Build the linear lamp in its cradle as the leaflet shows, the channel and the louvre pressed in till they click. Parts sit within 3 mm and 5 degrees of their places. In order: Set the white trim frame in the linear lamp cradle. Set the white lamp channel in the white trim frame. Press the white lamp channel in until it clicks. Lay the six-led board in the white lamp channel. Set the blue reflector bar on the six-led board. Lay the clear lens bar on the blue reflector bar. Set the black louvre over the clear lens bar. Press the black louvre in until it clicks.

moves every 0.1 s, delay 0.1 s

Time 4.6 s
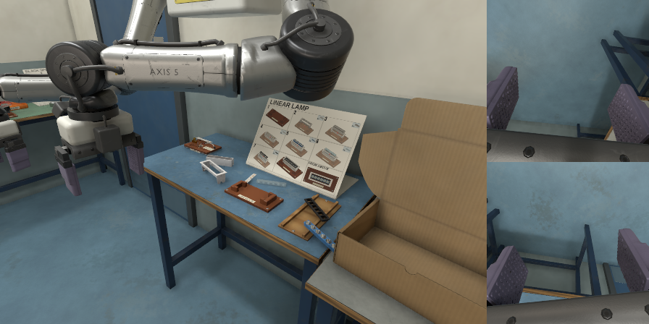C525 R351582406502600496406503535094e413535460 L440564354496600500569503572094e524515360

R538499525491487496500e528523535 L533505538508502506500
R538497525489486496500e522524546 L532503539509501508500
R538495527489485497500e522520548 L532502541509501508500
R542496527489485496500e527515542 L534503542509501507500
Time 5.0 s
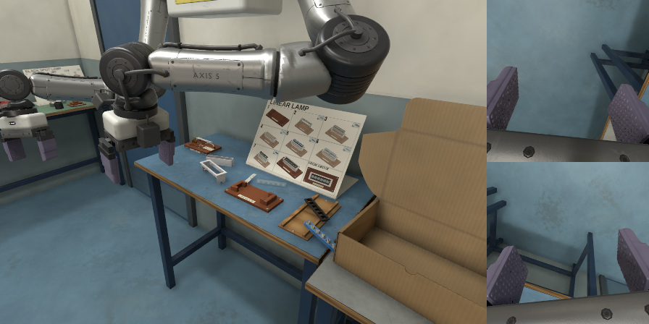C525 R365580415508598483402511517094e424544474 L452565369486599511570502571094e540517364

R542496527489485496500 L535504541509501507500
R540496526489485496500e525509540 L534503541509502508500
R540496527489485496500e519507546 L534503541509502508500
R540496528490485496500e521504544 L533503541509501508500
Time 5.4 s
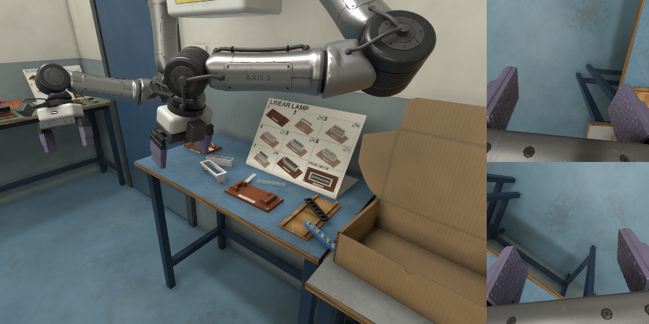C525 R383578426518594470402517492094e436549492 L467566387476594524571501570094e560515370

R541495527489485496500e525500538 L533502541509501508500
R541495526489485496500 L534502540509502507500
R540495527489485496500 L534502541509502507500
R540495528489485496500 L533502541509501508500e528476508
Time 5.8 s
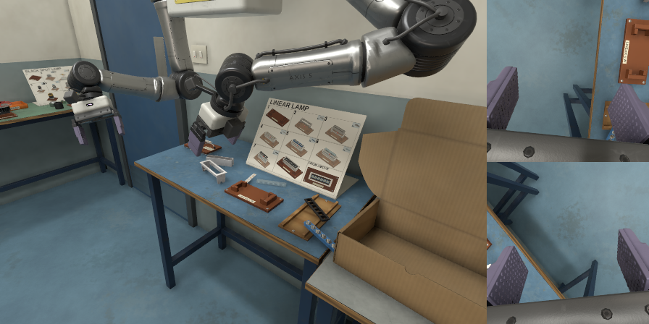C525 R400576439531587461407518468094e446550510 L482567406466587536573500568094e576508376

R540495528490485496500 L534502541509501508500
R540495527490485496500 L534502540509501508500
R539495527489485496500 L534502541509501508500
R540495528489485496500 L535502541509502507500
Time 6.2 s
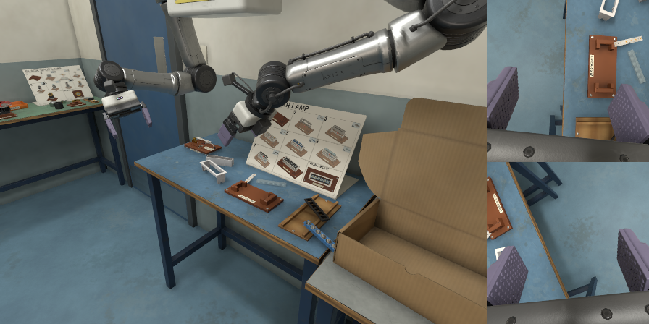C525 R418573451545578456418516445094e457546526 L497568424456576548574500567094e588498380

R540495528489485496500 L534502540509502507500
R540495528489485496500 L533502539509501508500
R540494529489485496500 L529502534508501507500
R539495528490486496500 L523501527506501505500
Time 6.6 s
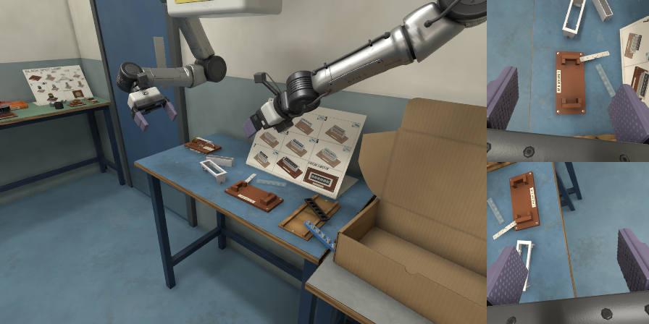C525 R435571463559567456434509425094e466538541 L511569442449563558575500566094e593492383

R533496524491488497500 L512500514
R526496519493490497500
R514498510496494498500 L500500500
R504499503 L499500500
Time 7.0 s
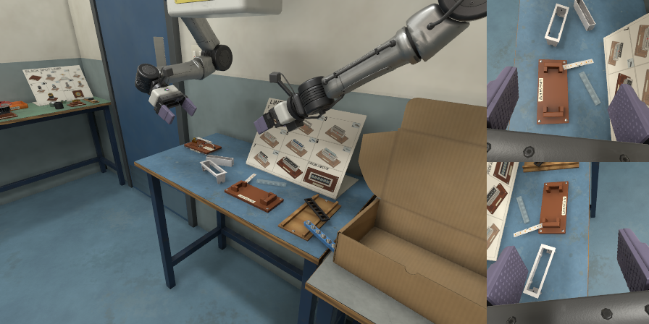C525 R450569474570558459449501414094e471530554 L518569449447558562576500565094e594491383

R500500500
hold
R500503501500501500466 L501501498500501500460
R504514507501504501500 L503505487500506500460
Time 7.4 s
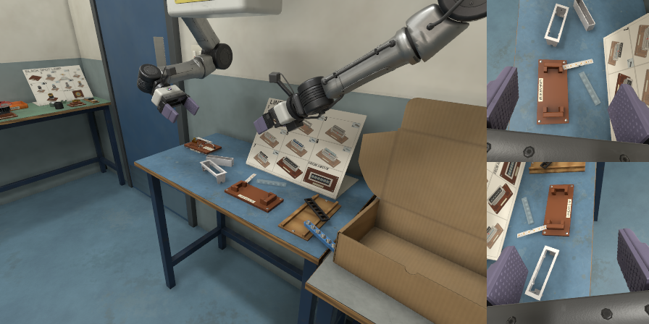C525 R451569475571557460451500413094e471529555 L518569449447558562576500565094e594491383

R509526513501508501500 L506508475500511500460
R513535518501511501500 L508510466500514500500
R514542522502513501500e525481503 L509512460501517500460
R515545523502514502500e524483499 L509511460501517500500
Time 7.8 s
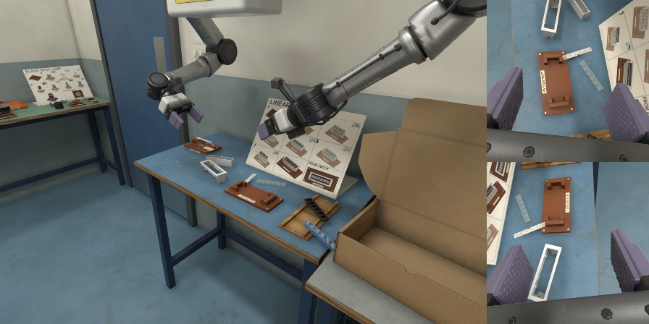C525 R454577479567558454444500417082e477524557 L519571442454558568583500556085e591489378

R515546523501514502500e520487497 L507509466500514501500
R516546525501513502500e515492494 L505507480500508500500
R515546525502513502500 L502503493500503500500
R513540522502512502500
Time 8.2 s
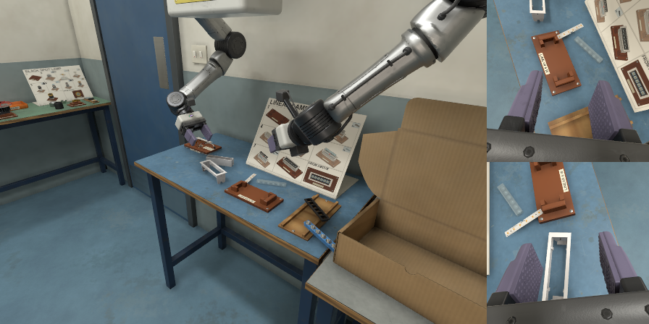C525 R461599490554560441426500433060e485518556 L523576425471557577593500536049e589489376

R511533518502510501500 L500500500
R507521511501507501500
hold
R500501500
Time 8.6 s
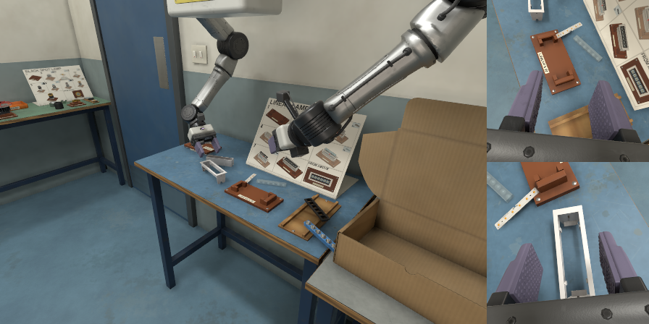C525 R466613498544562436417501444060e487519553 L523576425471557577594500535049e589489376

R499500500
hold
R504509493
R510521483500499499500e489514493
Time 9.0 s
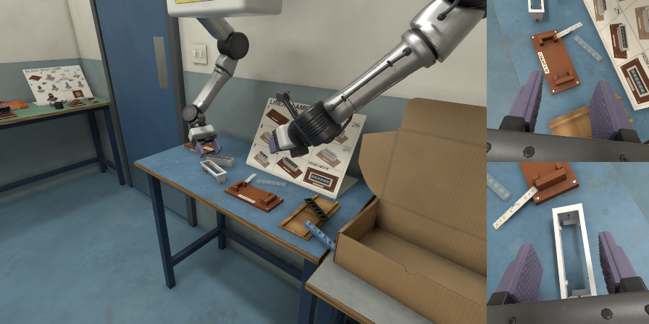C525 R466614498543563435417500445060e487519553 L523576425471557577594500535049e589489376

R510527483e483518494
R504529494
R501520500
R500508500
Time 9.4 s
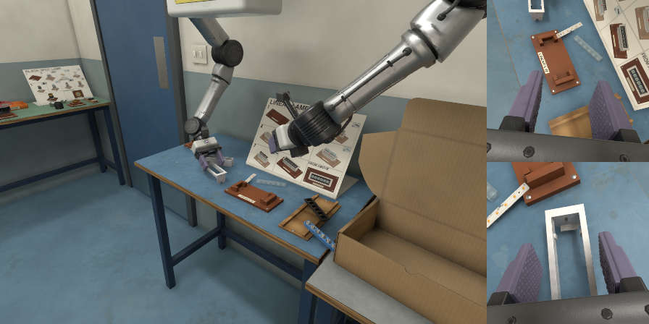C525 R469626493544562435417501444060e482526549 L523576425471557577594500535049e589489376

hold
hold
R500500500501500500481
R500500500
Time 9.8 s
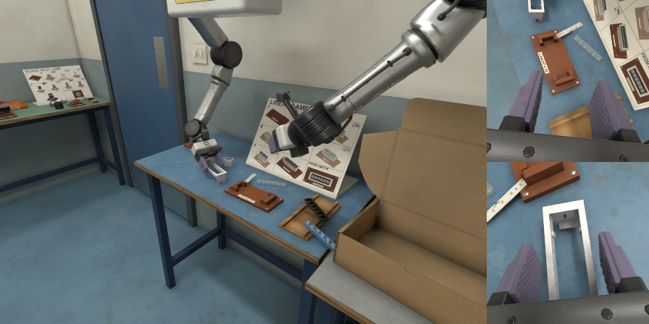C525 R469627493544562435417501444060e481527548 L523576425471557577594500535049e589489376

R500500500500500500500
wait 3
R500500500500500500493
R500500500500500500504
hold
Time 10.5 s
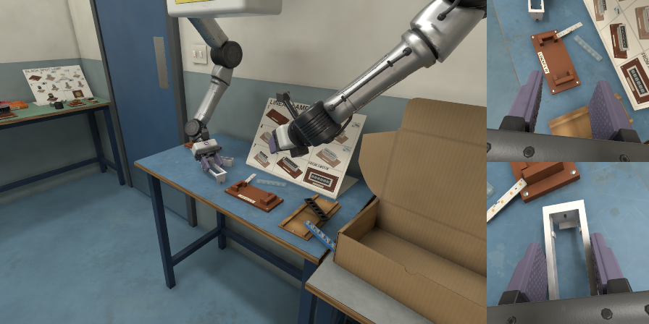C525 R469627493544563436417501444046e481527548 L523576425471557577594500535049e589489376

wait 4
Re497500504
Re487500515
Re477500524
Re471501526
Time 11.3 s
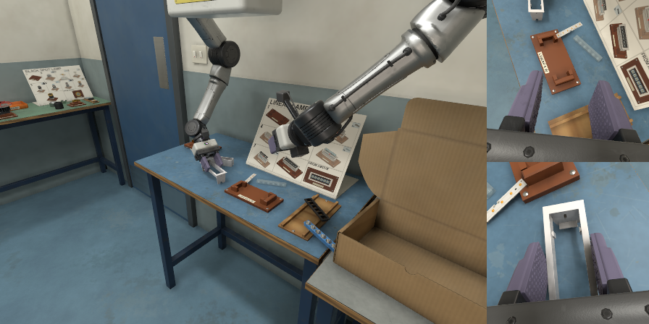C525 R469627493544563436417501444046e478527551 L523576425471557577594500535049e589489376

Re469501524
Re467502521
Re466502518
Re465503515
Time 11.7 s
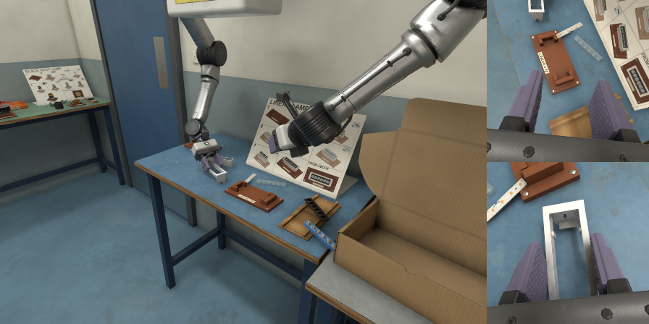C525 R469627493544563436417501444046e465528561 L523576425471557577594500535049e589489376

Re465503512
Re465503509
R500489499e470497512
R501472498e477487520
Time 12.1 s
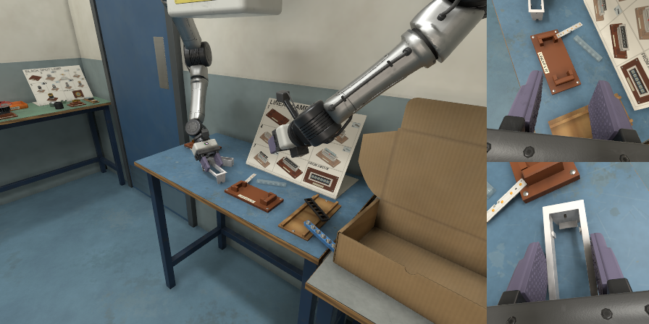C525 R469626493544563436417501444046e450529567 L523576425471557577594500535049e589489376

R511467490500498501500e486489515
R524476477500495501500e504499500
R535488465501494501500
R539497462502493501500
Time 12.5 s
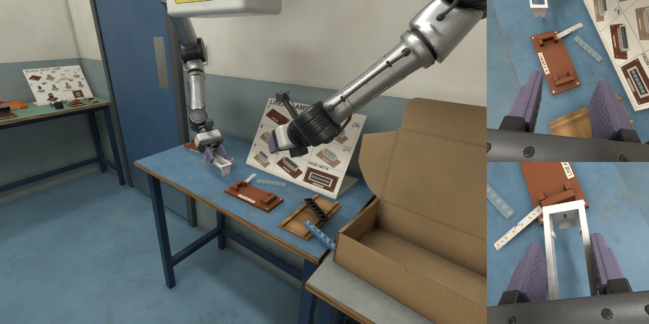C525 R476615486546564438420500440046e445526571 L523576425471557577594500535049e589489376

R540501463502493502500
R538503463502492502500
R538503463502492502500
R538502462502493502500
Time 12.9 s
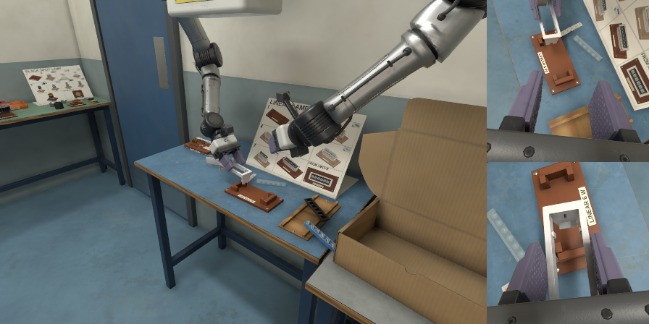C525 R494616470551567446427500432046e461531559 L523576425471557577594500535049e589489376

R536501467502493501500
R530501472502494501500
R518501482501496501500
R508500493
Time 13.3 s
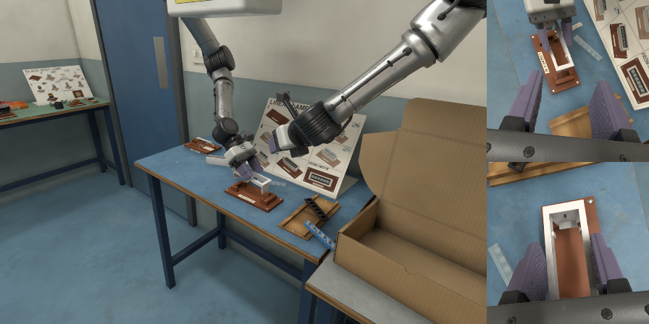C525 R508616456554569452434501425046e474534543 L523576425471557577594500535049e589489376

hold
hold
hold
R500503500
R499506500
